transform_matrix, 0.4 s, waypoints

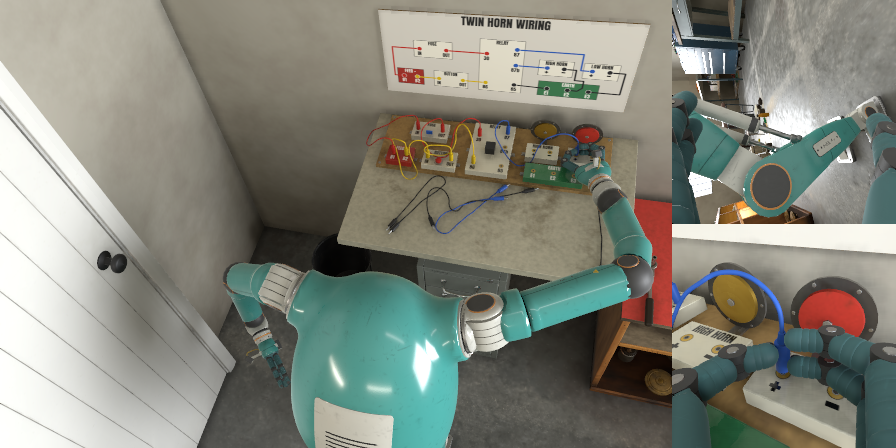R 733 -392 921, 89 41 -20, 42 -90 5, 5, tips 0 -13 130, 12 8 130, -12 10 132. L 24 370 455, -68 -63 -38, 25 29 -93, 126, tips 0 75 145, 12 -74 147, -12 -74 147. Base. Camera -509 -291 2340, 50 29 -82, 29 -94 -16
right matrix: 0.163 0.423 0.891 0.733 0.127 -0.905 0.406 -0.392 0.978 0.047 -0.201 0.921; gripper: 0.005; thumb: 0.000 -0.013 0.130; index: 0.012 0.008 0.130; middle: -0.012 0.010 0.132
left matrix: -0.691 0.245 -0.680 0.024 0.721 0.289 -0.629 0.370 0.042 -0.925 -0.377 0.455; gripper: 0.126; thumb: 0.000 0.075 0.145; index: 0.012 -0.074 0.147; middle: -0.012 -0.074 0.147
base: 0.000 0.000 0.000

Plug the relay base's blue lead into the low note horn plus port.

right matrix: 0.176 0.424 0.889 0.732 0.138 -0.904 0.404 -0.393 0.975 0.052 -0.218 0.904; gripper: 0.000; thumb: 0.000 0.004 0.118; index: 0.012 -0.004 0.122; middle: -0.012 -0.005 0.122
left matrix: -0.691 0.245 -0.680 0.024 0.721 0.289 -0.629 0.370 0.043 -0.925 -0.377 0.455
